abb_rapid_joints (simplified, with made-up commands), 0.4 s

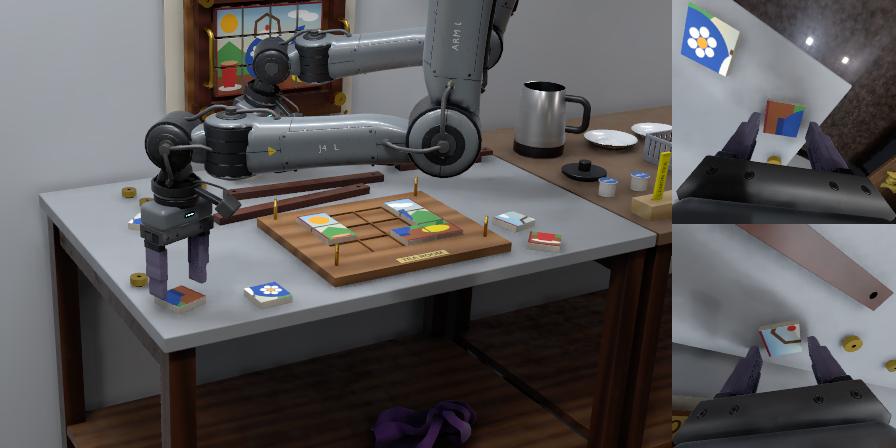R joints 11 7 -15 77 -8 -69 29, 542 -202 35, 30 -4 -95, 12 99 0, 64. L joints -5 -1 15 94 -6 -89 -29, 393 334 36, 0 0 -100, 33 94 0, 64. Torso joints 537. Base. Camera -310 1622 707, 32 -87 -37, -93 -35 3
T_ROB_R: MoveAbsJ [10.8,6.6,-14.6,76.6,-7.7,-69.2,28.9], v10, fine, tool0;
T_ROB_R: g_MoveTo 64.2;
T_ROB_L: MoveAbsJ [-4.8,-1.1,14.8,94.3,-5.5,-89.3,-28.9], v10, fine, tool0;
T_ROB_L: g_MoveTo 64.2;
Set_torso [537.3];
Set_base [0.0,0.0,0.0];

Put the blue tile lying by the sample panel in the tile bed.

T_ROB_R: MoveAbsJ [11.3,7.3,-15.9,73.7,-8.4,-66.6,30.7], v50, fine, tool0;
T_ROB_R: g_MoveTo 24.2;
T_ROB_L: MoveAbsJ [-4.8,-1.1,14.8,94.3,-5.5,-89.3,-28.8], v10, fine, tool0;
Set_base [-0.1,-0.2,0.0];
